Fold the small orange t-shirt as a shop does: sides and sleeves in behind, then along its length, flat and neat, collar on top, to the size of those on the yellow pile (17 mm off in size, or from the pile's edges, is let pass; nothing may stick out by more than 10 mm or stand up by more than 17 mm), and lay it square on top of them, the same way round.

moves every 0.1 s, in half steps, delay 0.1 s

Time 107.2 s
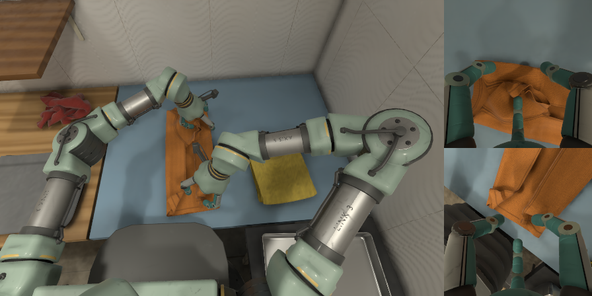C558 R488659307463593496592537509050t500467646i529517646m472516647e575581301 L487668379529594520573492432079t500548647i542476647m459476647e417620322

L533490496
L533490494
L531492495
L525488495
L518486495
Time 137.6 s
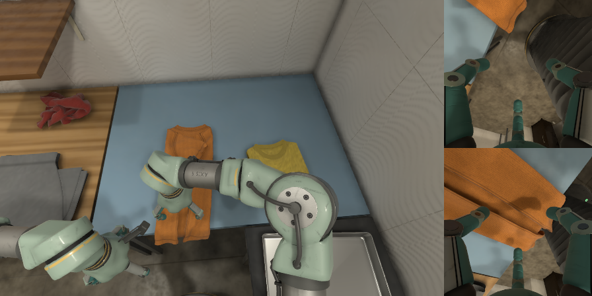C558 R473667299500600500503500400099t500442647i550529647m450529647e534582273 L444656261500600500593500463099t500558647i550471647m450471647e376606257

Le495418477
Le499418477
Le502420475
Le508418473
Le510430476
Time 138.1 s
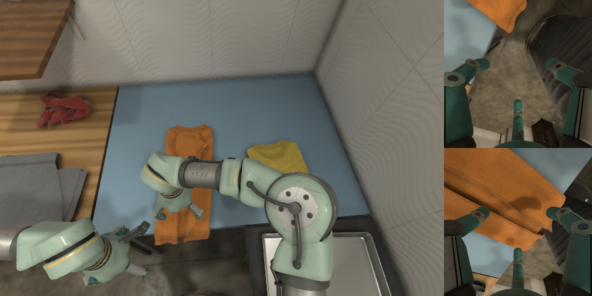C558 R473667299500600500503500400099t500442647i550529647m450529647e534582273 L444656261500600500593500463099t500558647i550471647m450471647e376589253

hold
hold
hold
hold
R506494495503494499500t500506500i496497500m504498500 L499498502503500499500t500493500i496502500m503502500
R511488491506488500500 L501498503504500495500
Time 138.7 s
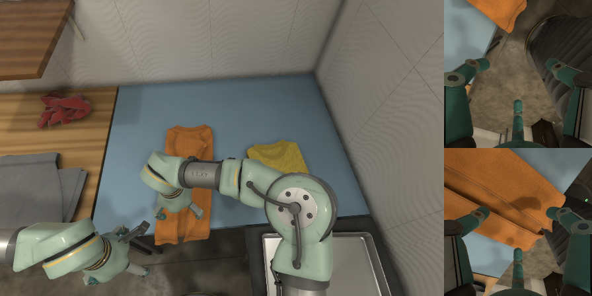C558 R473667299500600500503500400099t500442647i550529647m450529647e534582273 L444656261500600499593500463099t500558647i550471647m450471647e376584250

R516484488511482499500i496497500m504497500e514478490 L501500504506500494500i496502500m504502500
R519484487513478500500i496498500m504498500e519476487 L500500506507498492500t500499500i496502500m504502500
R521484488513476500500m503498500 L499500508507498492500
R521484488515474500500t500502500i498499500 L499500508507498490500t500498500i497502500
R521482486515472500500t500503500i494496500m506496500 L501502509509500490500t500492499i491505499m509505499
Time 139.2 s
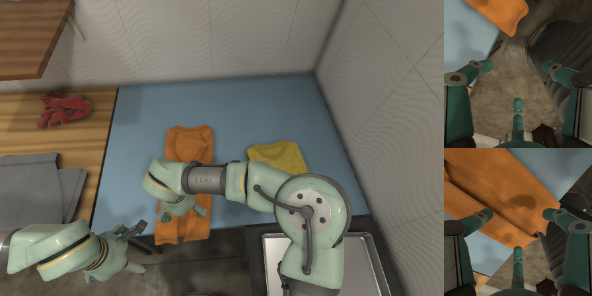C558 R477665298500600507517507402087t500448647i544525647m456526647e538577270 L444656263505600504593497464087t500552647i545474647m455474647e373586249

R522482484517472499500t500501500i499500500m501500500 L501502509509500490500t500497500i496502500m504502500
R524482484517470499500i501501500 L501502511509498490500t500502500i501499500m499500500
R524484484517468499500 L501502511510498488500
R524484484519466500500i502501500 L501504511510498488500
R524486484519464500500m499500500 L501504511512498487500
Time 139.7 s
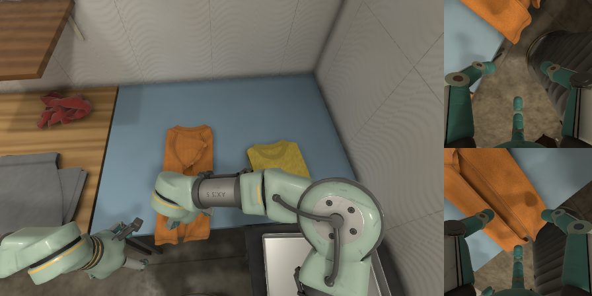C558 R481661295497598519537519409084t500450647i543525647m457525647e545573266 L445657265512599510593492464083t500550646i543475647m457475647e369589248

R524486483521464500500 L501506511512498487500
R524488483519462500500 L502504513512498487500
R524490483521462500500 L502506513511498487500
R524492484521462500500 L503506511511498487500
R523494486521462500500 L502508513513498485500
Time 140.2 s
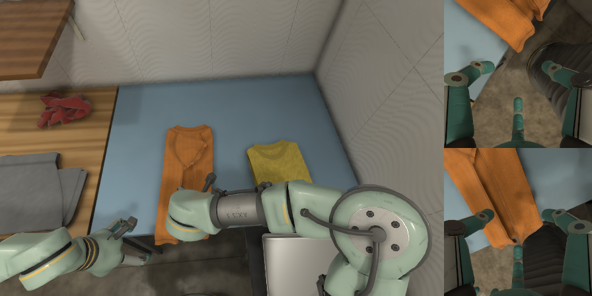C558 R486659293490594531559531425084t500450647i544525647m457525647e553570262 L445658268521596518592487464085t500551646i543475647m456475647e364593246

R523496486521460498500 L503508511513498485500
R521498486521460498500 L502510513513498485500
R522498484523460499500 L503510511512498487500
R519500485523460501500e556526490 L502510513512498487500
R519502485523460501500e559534492 L503510511513498485500
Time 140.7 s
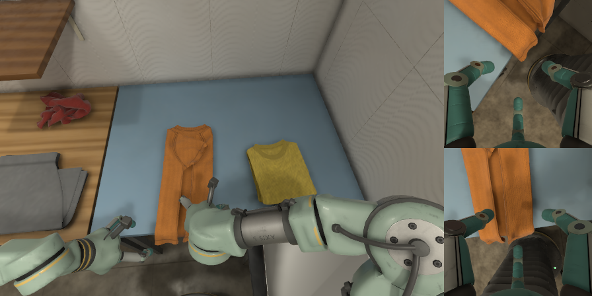C558 R490659291480589542577540451085t500450647i544525647m457525647e563570259 L446661272530591527591480464085t500551646i543475647m456475647e359599243

R519506487521460500500e563546495 L503512511513498485500
R517508486521460500500e564552495 L503512511513498485500
R514510488521460498500e564560497 L503512509513498485500
R514512488523460499500e564566495 L503512509512498487500
R512512489523460499500e563570493 L505512510512498487500
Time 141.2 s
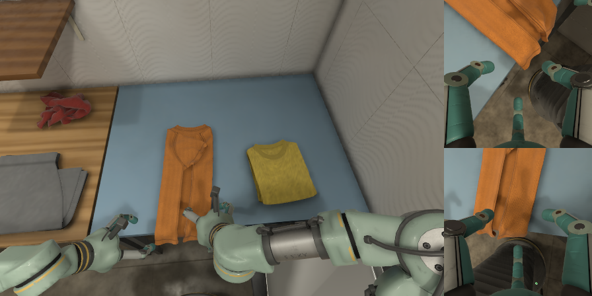C558 R493660288467582547587546481085t500450647i544525647m457525647e576581258 L446663275539585536590474464085t500551646i543475647m456475647e355606241

R512514489521462500500e562572488 L505514510512498487500
R511514491521462500500e562572484 L506514508511498487500
R511516491519464500500e559568481 L504514508511498487500
R509516492519464500500e553568479 L504512508511500487500
R509518492519466500500e549566478 L504512508511500487500
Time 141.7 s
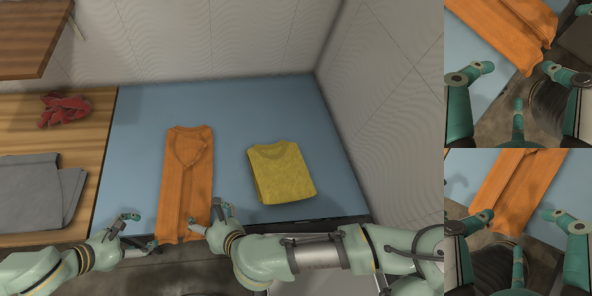C558 R495664287454575548588546512085t500450647i544525647m457525647e588595254 L448666277546578543587469463085t500551646i543475647m456475647e352613239

R506518494518468502500e543566478 L504512508512498489500
R506520494518470502500e536562478 L505512506510498488500
R504518495516470501500e532556479 L505512506509498490500
R504520495515472500500e528552479 L503512505509498490500
R504518495515474500500e521540481 L503512505509500490500
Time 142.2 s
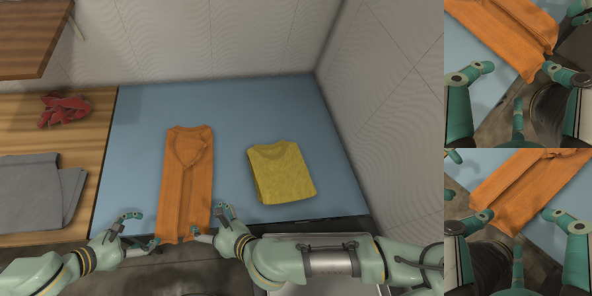C558 R496668286443569545582543538085t500450647i544525647m457525647e596607250 L449669279551571548585465461085t500551646i543475647m456475647e350620237

R504518495513476500500e523536482 L503512505507500490500
R501514496513478500500e515532486 L503510503507500492500
R501514496511480499500 L503508503506498494500
R501510496508486501500
hold
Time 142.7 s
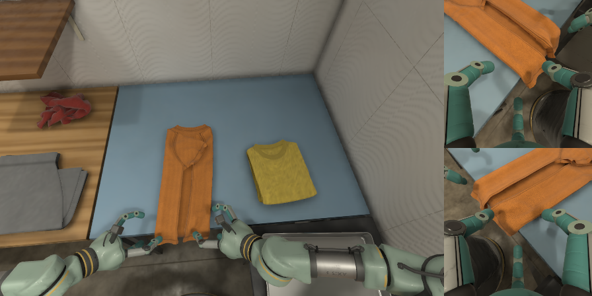C558 R496671285436565541575539554085t500450647i544525647m457525647e600613246 L449672280555565552583462460085t500551646i543475647m456475647e349626235

hold
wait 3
R498498499
hold
hold
hold
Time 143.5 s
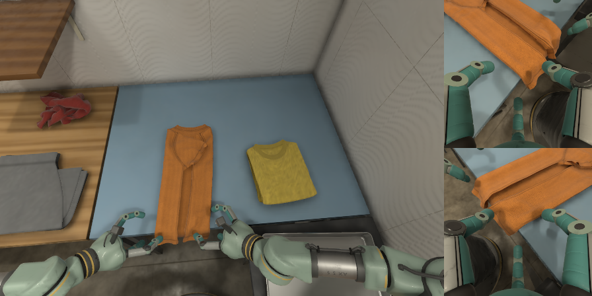C558 R496672285435564541573539556085t500450647i544525647m457525647e600614246 L449672281555565553583462460085t500551646i543475647m456475647e349626235

R496500499t500497500i502501500m497502500 L502498501t500502500i503499500m498498500
R493502502t500496500i504502500m496502500 L503498503t500503500i504498500m497498500
R492504504t500495500i504502500m496503500 L503500503t500503500i503498500
R492506506m497502500 L503502503
R492506506t500497500i503502500m497502500 L503506503e505500506
R490508505 L503506503
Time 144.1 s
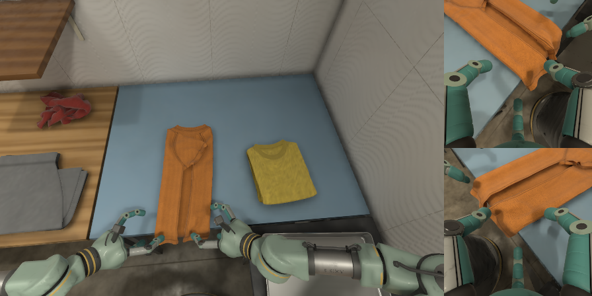C558 R495673286435564541573539556095t500444647i548527647m452528647e599615248 L450672281555565553583462460091t500554646i546473647m454473647e349627236

R488510505 L503508503
R488514505 L503508503
R488514505 L505508504
R488514505e489520513 L505506504
R486512504e487524515 L507506504
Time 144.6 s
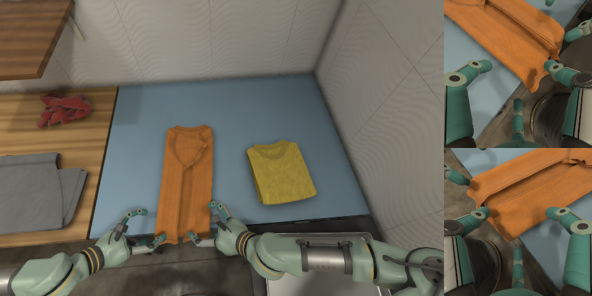C558 R493676288435564541573539556098t500443647i549528647m451529647e597617251 L451674283555565553583462460091t500554646i546473647m454473647e351627237

R484512503e484526516 L505506504
R482508503e484522516 L508506502e504506508
R480506502 L508506502
R481500500 L508504502
R482500498 L508504502
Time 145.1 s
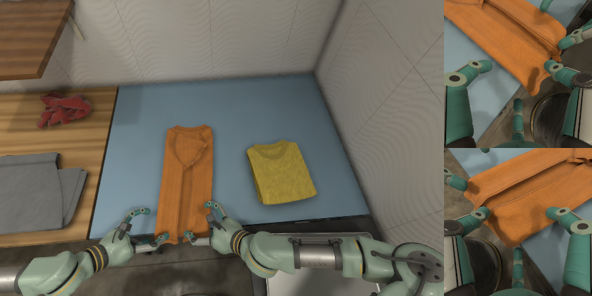C558 R489678289435564541573538556098t500443647i549528647m451529647e594621254 L453676284555565553583462460091t500554646i546473647m454473647e352629239

R482498498 L506504502
R484498497 L506504502
R484498497 L506502502
R487498496 L506502502
hold
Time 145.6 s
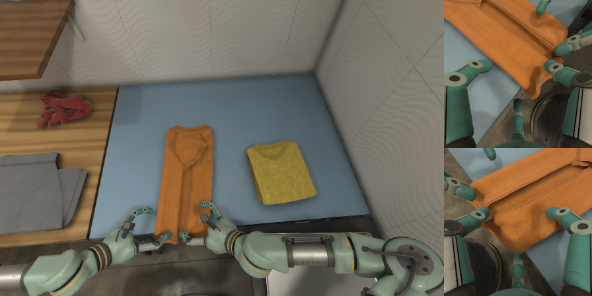C558 R486679288435564541573539556098t500443647i549528647m451529647e591622256 L454677284555565553583462460091t500554646i546473647m454473647e353630240

hold
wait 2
R497498495t500501500i499499500m501499500
hold
R496496492t500505500i495497500m505497500
R496496492t500503500i497499500m503498500
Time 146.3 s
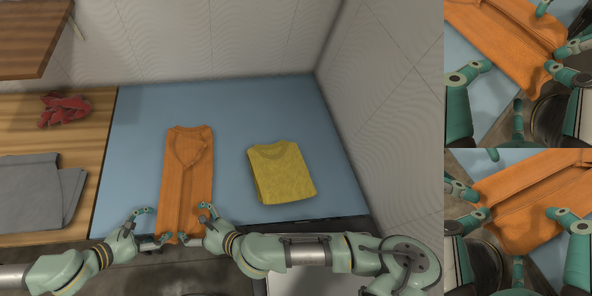C558 R485679288435564541573539556094t500445647i548527647m452528647e591623257 L454677285555565553583462460091t500554646i546473647m454473647e353630240

R495496490t500506500i491495500m509495500
R495496490t500501500i498499500m502499500
R495496490i498499500m502499500 L501498498
R495496490t500506499i492495499m509495499
R497496489t500503500i499499500m501499500
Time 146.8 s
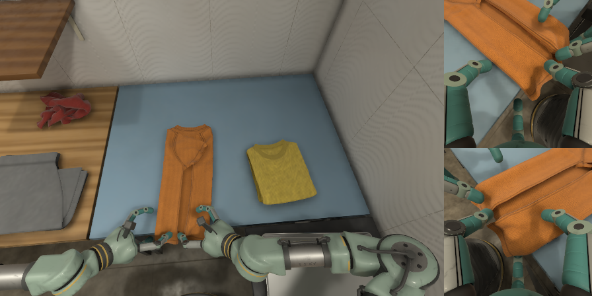C558 R484678286435564541573539556082t500449647i542524647m459524647e590623257 L454677285555565553583462460091t500554646i546473647m454473647e353630240

R497494489t500505499i494496499m506496499
R499494489t500513498i485491497m514492497
R499494489t500504500i498499500m502499500 Lt500499500i500501500
R499492489t500502500i498499500m502499500 L503498497t500495500i495503500m505503500
R499492489t500498501i502501501m498501501 L503500497t500498500i498501500m501501500
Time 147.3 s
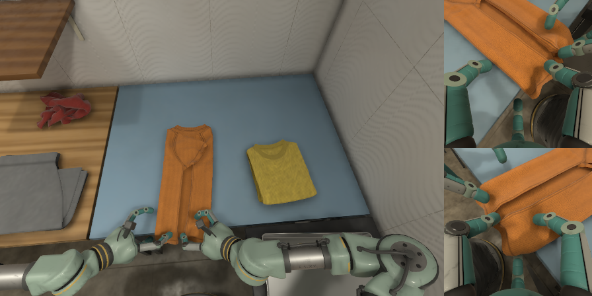C558 R484677284435564541573539556063t500458646i533519646m467519646e590623257 L454677285555565553583462460089t500552646i546474647m454474647e353630240

R501492490t500502501i502501501m499501501 L507500498t500495500i494503500m506504500
R501492492t500503501i499500501m501500501 L509500499t500501500i501499500m499499500
R502492492t500501500i500500501m500500501 L511498499m499499500
R502492494t500505499i491495498m508495498 L513498500
R502492494t500504500i497498500m503498500 L513498500
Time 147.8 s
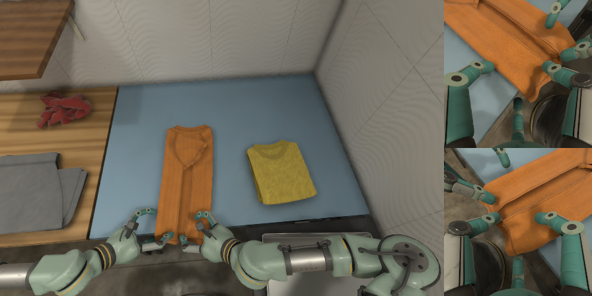C558 R484676283435564541573539556060t500461646i532519647m468519647e591623257 L456678285555565553583462460086t500551646i544474647m456474647e355631242

R502494494t500506499i493496498m507496498 L515498499
R502494494t500515496i483490494m518490494 L515498499
R504494495t500504501i497498501m503498501 L515498499
R504496495t500502501m500500502 L515498500
R504496495t500499501i501501502m499501502 L513498498t500499500i499501500m501501500
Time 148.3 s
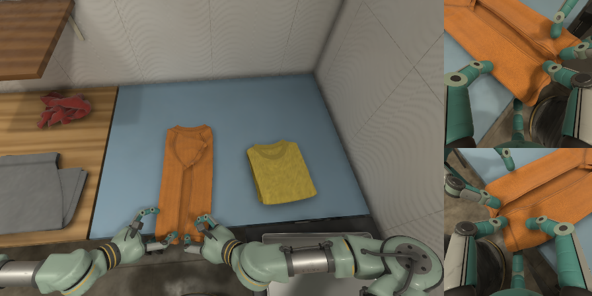C558 R485675282435564541573539556039t500470646i523513646m477513646e591622256 L459678285555565553583462460087t500551646i545474647m456474647e358631244

Rt500500501i503502501m497502501 L513496498
L513496498t500497500i497502500m503502500
Rt500500501 L512494495t500494500i493504500m507504500
L512494495t500497500i497502500m503501500
L510494495t500495499i494504499m506504499
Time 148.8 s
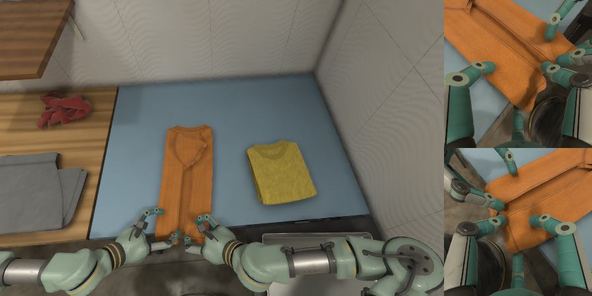C558 R485675282435564541573539556042t500471647i525515646m475515646e592622256 L462677285555565553583462460076t500547646i540477647m460477647e360632246

L508492494t500487498i484509497m516509497
L506492494t500499500i498501500m502501500
L504492493t500491499i490506498m510506498
L504492495t500501501i504498501m497498501
L502492494t500497501i500500501m500500501
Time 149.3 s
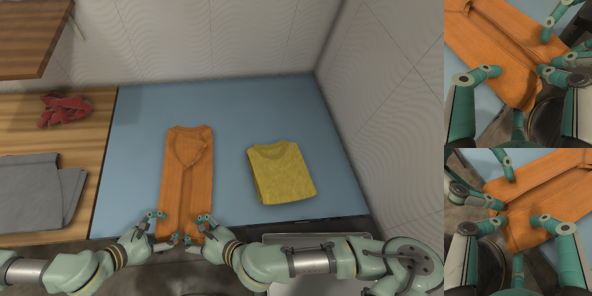C558 R485675282435564541573539556043t500471647i525515646m475515646e592622256 L463676284555565553583462460055t500538645i530483645m470483645e361631247

L502492494t500500501i499501501m502501501
L501492492t500494499i491505498m510505498
L501492492t500498500i498501500m502501500
L500492494t500490498i490506497m510506497
L500494494t500499501i500500502m499500501
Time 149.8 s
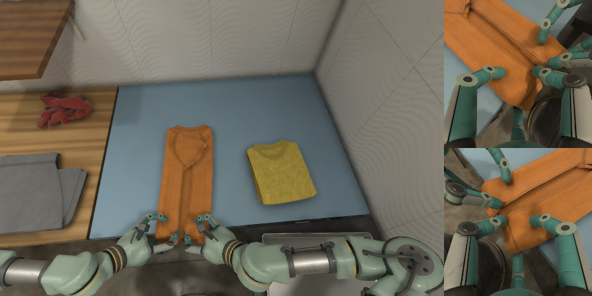C558 R485675282435564541573539556043t500471647i525515646m475515646e592622256 L463675283555565553583462460047t500534646i527485645m474485646e361631248

L497494495t500496499i494503499m506504498
Lt500489497i486508495m515508495
Lt500500501i503498501m497498501
hold
hold
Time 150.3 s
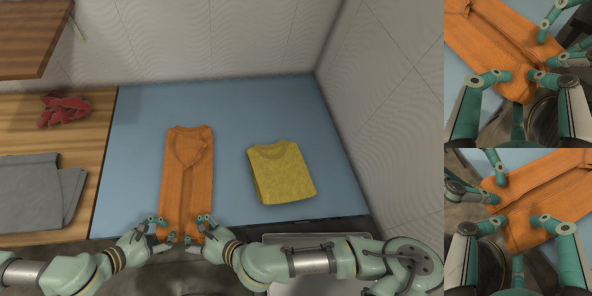C558 R485675282435564541573539556043t500471647i525515646m475515646e592622256 L463675283555565553583462460038t500529646i523487645m478487645e361630247

hold
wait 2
R501500496t500503500i497498500m503498500 Lt500499500i499500500
R504500495t500506498i493496498m507496498 L499498496t500494498i493504498m506504498
R504502495t500504500i498499500m502499500 L497500495t500496500i497502500m502501500
R504502495t500504499i496498499m504498499 Lt500495500i496502500m503502500
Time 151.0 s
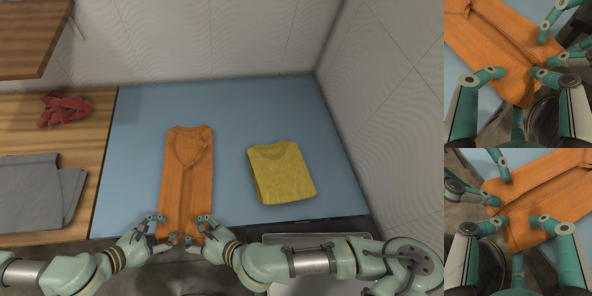C558 R485676282435564541573539556034t500475646i522513646m478513646e592623255 L463675283555565553583462460041t500528646i524486646m475486646e361631247

R504504495t500512496i486492494m514492494 L495502494t500497501i497502501m502501501
Rt500504501i497498501m503498501 L495504494t500495500
R503502497i499499502m501499502 L495504494t500496500i496502500m503502500
R503502497t500501500i499499500m501499500 L495504494t500495500i495503500m504502500
R504504495t500516492i481489489m519489489 L495504494t500496500m504502500e494518492
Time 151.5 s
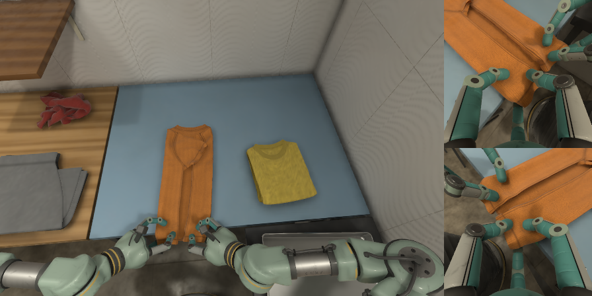C558 R486677281435564541573539556023t500481647i517509646m483510646e593623255 L462676282555565553583462460031t500522647i520488647m478487646e360631246

Rt500520490i476486485m524486485 L495504494t500495500i496503500m504502500e493526489
R504502495t500498502i503502503m497502503 L495504494t500496500i496502500m504502500e493532487
R504502495t500498502i499501501m501500501 L495504494t500495500i495503500m504502500e493532487
R504504495t500510495i485493491m515492491 L496504492m504502500e495532488
Rt500523486i472485477m529484477 L498504493t500495500i495503500m504503500e495528490
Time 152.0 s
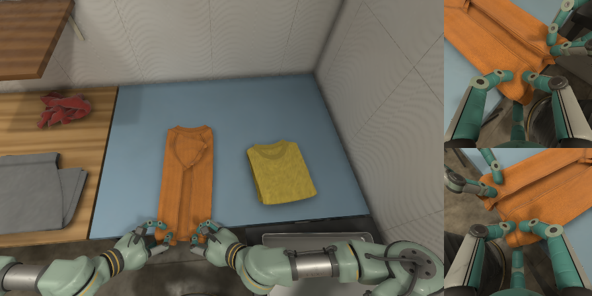C558 R487678281435564541573539556008t500487644i510505644m489506644e594624254 L461677281555565553583462460017t500515647i514492647m484490647e359637244

R501502496t500523485i472485476m529484475e501512498 L497502495m504503500e497526491
R501500496e501514496 L497502497m504503500e497524491
Re501514496 Lm505503500
Lt500489494i485508491m514507492
Lt500481489i475513483m523513484
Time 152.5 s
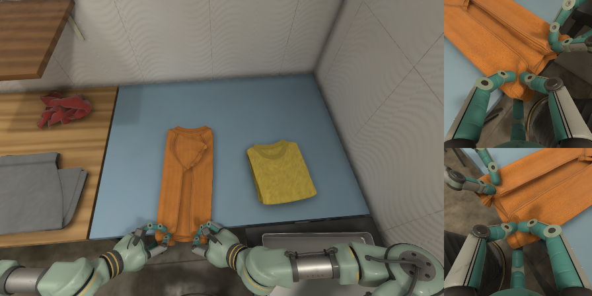C558 R488679281435564541573539556002t500491643i508503642m491505643e594626253 L461678281555565553583462460010t500512647i512495648m488494648e359641243

Lt500478487i472515479m526514480
Lt500473482i466518470m532517472
Lt500473481i466519469m533518471
Li466519468m533518470
Lt500473481
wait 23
R501490498496502499500 L499492497496498499500
R501482498494504500500 L499484497494496498500
R500474500490506499500 L499474497490494497500
R500470500487508500500m528484476 L499470497488492498500
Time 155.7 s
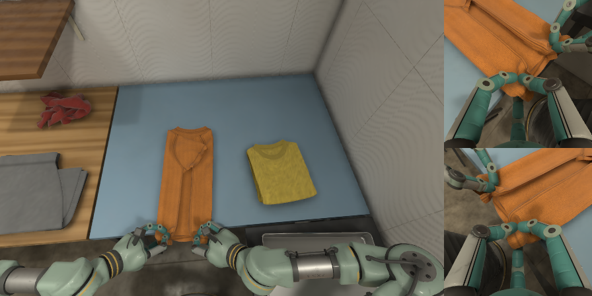C558 R488677281436565540574540554002t500491643i508503642m491505643e594624253 L461677280555565552583461461003t500508645i508496646m490494646e359640243

R500466500487510500500 L500464500486492498500
R500462500485510500500 L498462499486490498500
R501460498485510500500 L500458500484490497500
R500458500484510499500 L499458497484488497500
R500456500482512498500 L498456499482488496500
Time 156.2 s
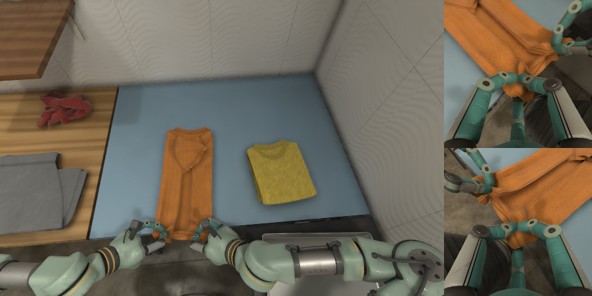C558 R488670281438569538577544545002t500491643i508503642m492505643e593618255 L461670281553569549585456471003t500508645i508496646m490494646e360634246

R500454500482512498500 L498454499482488498500
R500452500481514500500e492452504 L498452499480488498500
R500450500481514500500e491456503 L498450499480488498500
R502448501479514500500e491454501 L498450499480486496500
R502448501479514500500 L498448499480486496500
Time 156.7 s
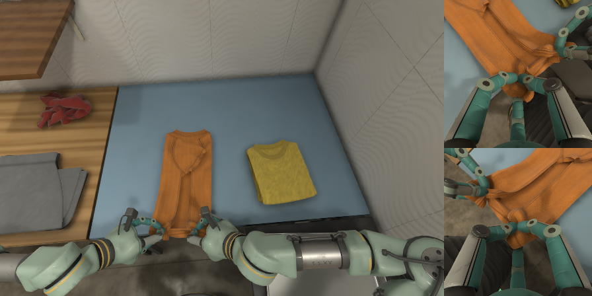C558 R488661281442574534581550531002t500491643i508503642m492505643e591609255 L460661281550575544586451485003t500508645i508496646m490494646e362626249

R502448501479514500500i472486477 L498448499480486496500
R502448501479514500500 L498446499478486497500
R500448500477514499500 L498446499478486497500
R500446500477514499500 L498448499478486497500
R500446500477514499500 L496448499480486496500
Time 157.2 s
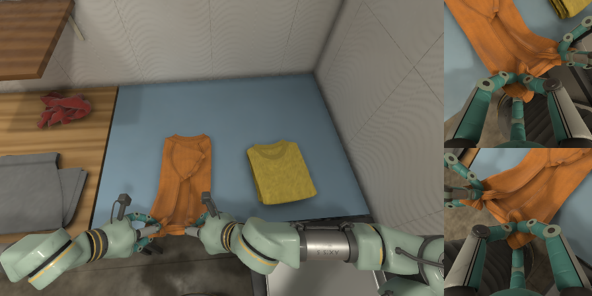C558 R488651282445579527583553515002t500491643i508502642m492504643e590601255 L460651281548579537585448501003t500508645i508496646m490494646e364618251

R500446500480514498500 L496448499480486496500
R502448501480514498500 L496448501480486496500
R503450499479514500500 L498450499480486498500
R503452499479512500500 L498450499480486498500
R502452501481512500500 L498452499480486498500
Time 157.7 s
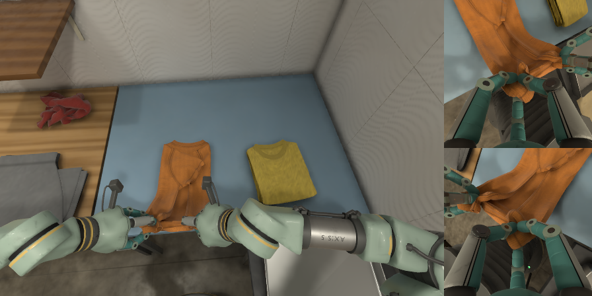C558 R489641282448583520585553499002t500491643i508502642m492504643e588595255 L460641281547583530583447517003t500508645i509496646m491494646e366612252

R502454501482512498500 L496454501482488496500
R502456501484512499500 L496456501482488496500
R502460501484512499500e487474500 L496458501484490497500
R502460501484512499500 L498462499484490497500
R502462501485510500500 L498464499486490498500
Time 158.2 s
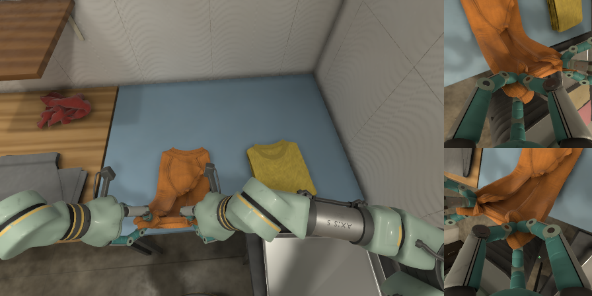C558 R489633282449585514584552485002t500491643i508502642m492505643e585590255 L459632281547585523579448531003t500508645i509496646m491494646e368606253

R502466501485510500500 L496466499486490498500
R502470501488508498500 L496468499488492498500
R502474501490508499500 L496472499490492499500
R501482498
Ri472487476 L496490499
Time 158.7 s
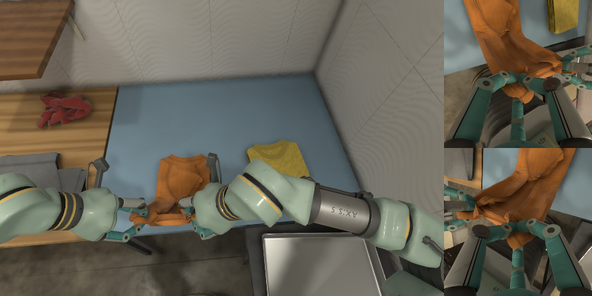C558 R489626282450586508583550475002t500491643i508501642m492505643e584587255 L459626281547586518576450541003t500508645i509496646m491494645e370603253

hold
R502498501500500500500
hold
hold
hold
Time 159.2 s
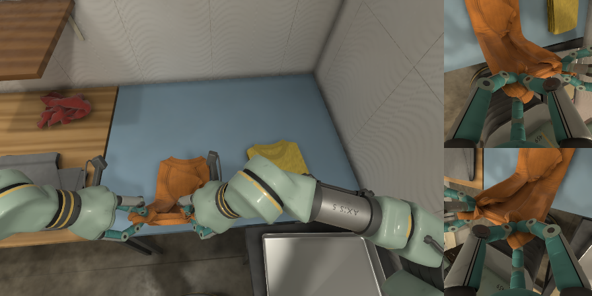C558 R489626282450586508583550474001t500491643i508501642m492505643e584587255 L459625281547586518576450542003t500508645i509496646m491494645e370603253

hold
R500502506499502497500 L496502507497498501500
R500506515499506497500 L495506515497496501500
R499510523497508497500 L495510523496494501500
R497512529496508499500 L493514527497494501500
R499514531496510499500 L494514532496492501500
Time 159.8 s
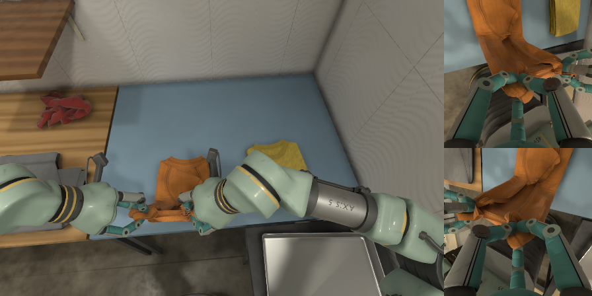C558 R488627285451587508582549471001t500491643i508501642m492505643e582587257 L459627284546587517575451545003t500508645i509496646m491494645e371603254

R497516535496510499500 L494516534495492503500
R497518537495512496500 L493516536495492503500
R496520539495512496500 L492520537495492503500
R498522539495512496500 L494522540495490503500
R499522542495512496500 L493522542495488503500
